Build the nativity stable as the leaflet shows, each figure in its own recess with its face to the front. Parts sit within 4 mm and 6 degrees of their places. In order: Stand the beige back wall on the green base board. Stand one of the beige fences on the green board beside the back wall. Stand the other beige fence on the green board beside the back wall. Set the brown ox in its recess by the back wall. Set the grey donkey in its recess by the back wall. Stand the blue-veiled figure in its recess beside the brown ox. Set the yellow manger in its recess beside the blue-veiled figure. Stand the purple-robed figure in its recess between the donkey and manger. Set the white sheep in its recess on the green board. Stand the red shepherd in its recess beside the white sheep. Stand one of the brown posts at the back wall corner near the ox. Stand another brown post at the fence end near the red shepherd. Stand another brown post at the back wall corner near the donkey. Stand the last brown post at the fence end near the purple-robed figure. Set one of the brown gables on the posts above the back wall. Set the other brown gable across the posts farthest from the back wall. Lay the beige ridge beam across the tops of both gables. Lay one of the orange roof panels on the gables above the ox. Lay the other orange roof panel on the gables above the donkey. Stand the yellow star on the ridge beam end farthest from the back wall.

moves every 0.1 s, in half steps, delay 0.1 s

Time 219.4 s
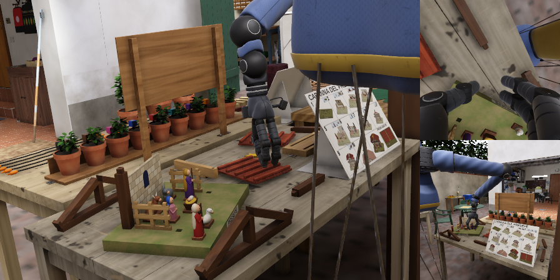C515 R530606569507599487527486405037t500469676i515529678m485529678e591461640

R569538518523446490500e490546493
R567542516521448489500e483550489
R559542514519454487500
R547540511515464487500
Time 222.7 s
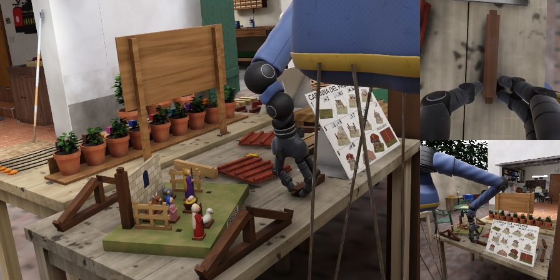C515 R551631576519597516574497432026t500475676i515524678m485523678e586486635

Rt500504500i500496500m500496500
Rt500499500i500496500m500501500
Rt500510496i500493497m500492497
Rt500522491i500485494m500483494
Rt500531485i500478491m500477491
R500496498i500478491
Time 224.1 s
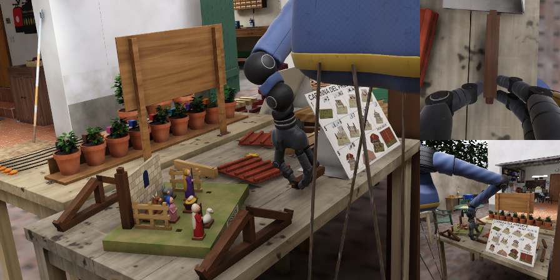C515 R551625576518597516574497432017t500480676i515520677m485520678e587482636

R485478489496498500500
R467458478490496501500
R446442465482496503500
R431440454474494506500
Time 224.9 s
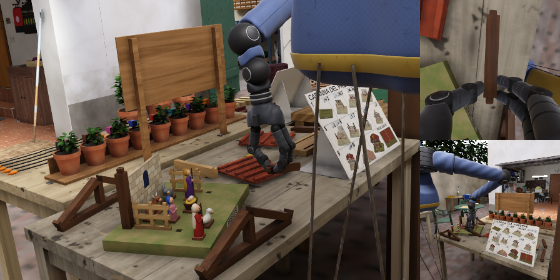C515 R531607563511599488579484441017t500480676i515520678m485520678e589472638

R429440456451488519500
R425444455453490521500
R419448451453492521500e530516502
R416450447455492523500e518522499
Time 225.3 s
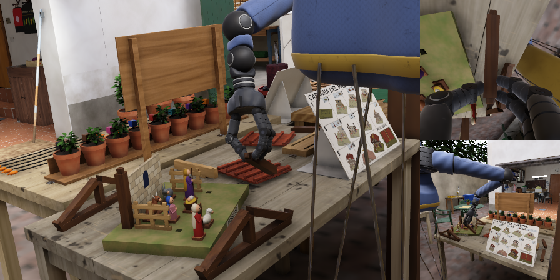C515 R513593552500588453587477456017t500480676i515520678m485520678e599473640

R418452447455492525500e512532495
R419450449455492525500
R425450453456494527500
R427450453454496529500
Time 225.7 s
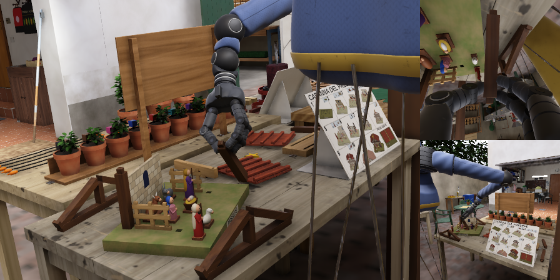C515 R498584542491572431592479467017t500480676i515520678m485520678e599477639

R429454452454498531500
R425462451456498531500
R420478447460500529500
R418498443465502524500e462582466
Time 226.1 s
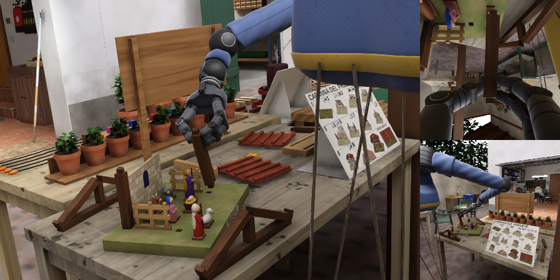C515 R480574530481541411597491475017t500480676i515520678m485520678e597494634

R429522450473502518500
R443542461481502515500
R468560476
R489566487496504504500
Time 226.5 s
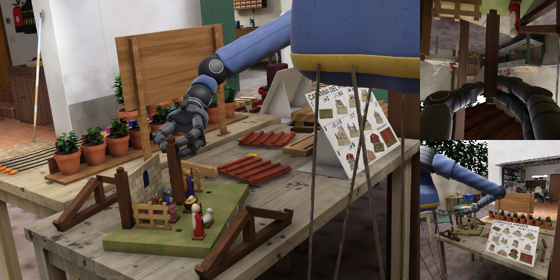C515 R468580523478526406597497476017t500480676i515520678m485520678e589504629

R498556494
R500542496
R498520496
R500506496500500500500
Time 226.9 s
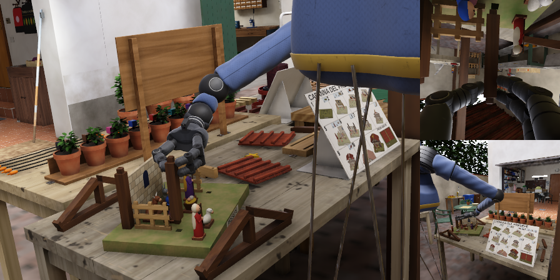C515 R467590522476524406597498475017t500480676i515520678m485520678e587511625

hold
hold
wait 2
R502502494500502500500
R501504492
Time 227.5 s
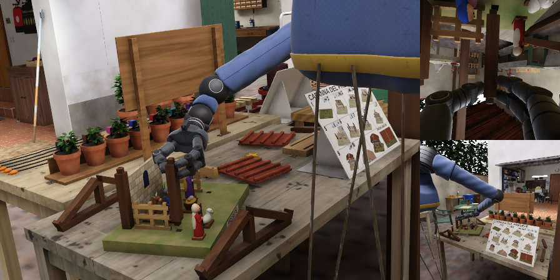C515 R467591522476524406597498475017t500480676i515520678m485520678e586512625

R501506492498502498500
R500504494498504498500t500528487i500477490m500476490
R500506494
R500506496
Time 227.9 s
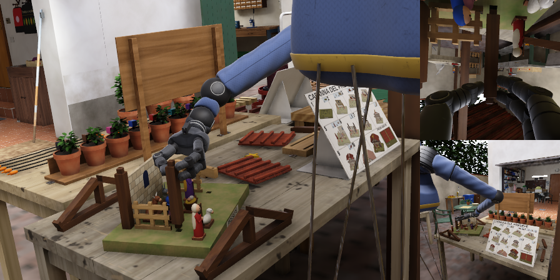C515 R467592521475523406596497473017t500480676i515520677m485520678e588514624

R500506498
R500506498
R500506496
R500508496
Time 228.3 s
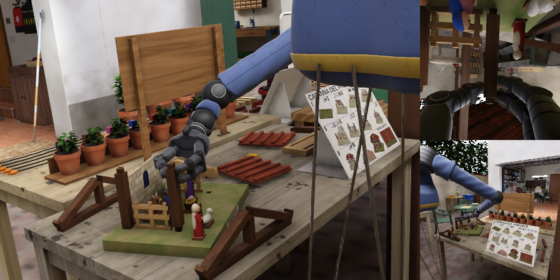C515 R467594521474523406596497473017t500480676i515520677m485520678e588515623

R500508498
R500508498
R500508496
R500508496
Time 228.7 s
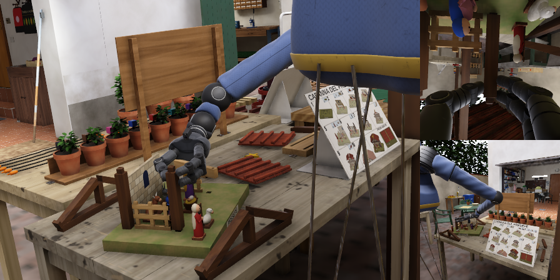C515 R467596521474523406596497473017t500480676i515520677m485520678e587516623

R500504498500500500500
hold
hold
hold
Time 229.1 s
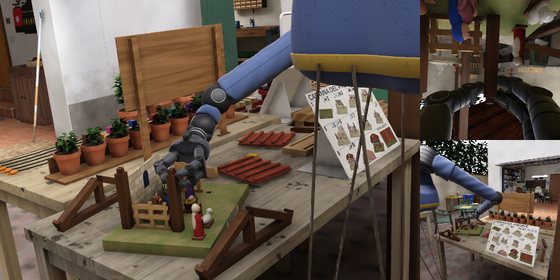C515 R467597521474523406596497473018t500479676i515520678m485520678e587516622

hold
R500500498t500521491i500482493m500481493
Rt500507497i500494498m500493498
Rt500499500i500501500m500501500
Rt500498500i500502500m500502500
Rt500498500i500503500m500503500
Rt500497500i500504500m500504500
Rt500493500i500507500m500507500
hold
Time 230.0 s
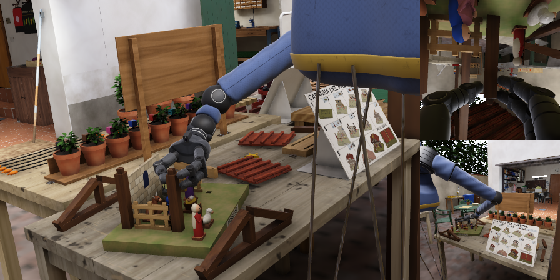C515 R467597521474523406596497473025t500476676i515523678m485523678e587517622

hold
hold
R502496500
R507484514
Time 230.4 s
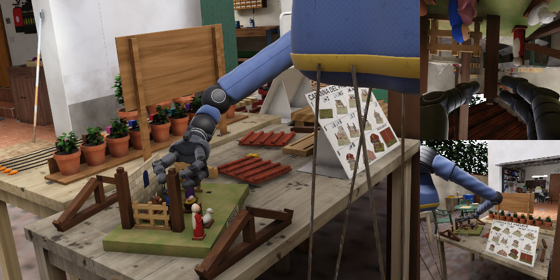C515 R467597521474523406596497473037t500470676i515529678m485529678e587516622

R516470533502500498500
R534470560504502494500
R553478581505504490500
R564486598507506488500
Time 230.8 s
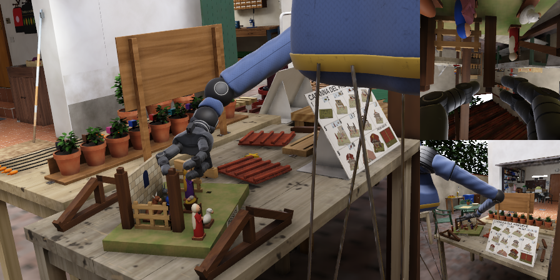C515 R473593531474526407596494471037t500470676i515529678m485529678e596509628

R571490604507506486500e568444534
R571494606509508483500e566440532
R573498606509508481500
R573500606511510479500
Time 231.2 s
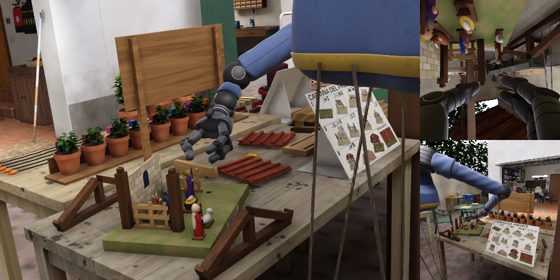C515 R487591553471534411593486465037t500470676i515529678m485529678e612498635

R573504606513512477500
R571504606514514475500
R571508602514516473500
R571508602516518473500e557450510
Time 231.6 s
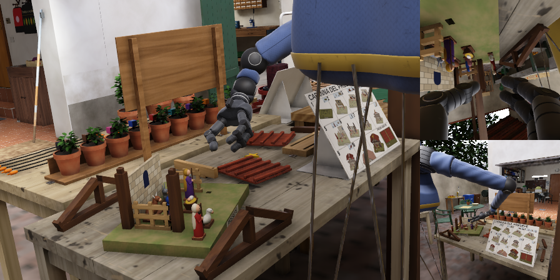C515 R501593573469545416586476456037t500470676i515529678m485529678e623490637

R571512602516520471500e555452507
R569510602516522473500e552458505
R569512602516522475500e552462501
R573510602515522477500
